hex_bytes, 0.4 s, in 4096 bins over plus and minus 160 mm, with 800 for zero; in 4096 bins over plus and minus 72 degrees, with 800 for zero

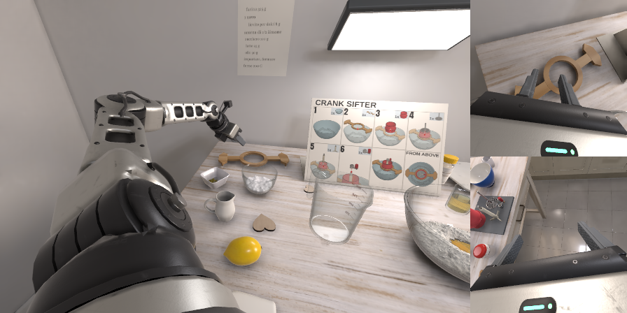R 520 209 -249, 70 71 6, 8 0 -100, 110. L 12 324 727, 50 72 49, 70 0 -71, 40. Base. Head 63 29. Camera 417, 0 48 88, 100 0 0

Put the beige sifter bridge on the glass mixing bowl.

8008008008008008000007D27F88E0800800800A20800800800800800
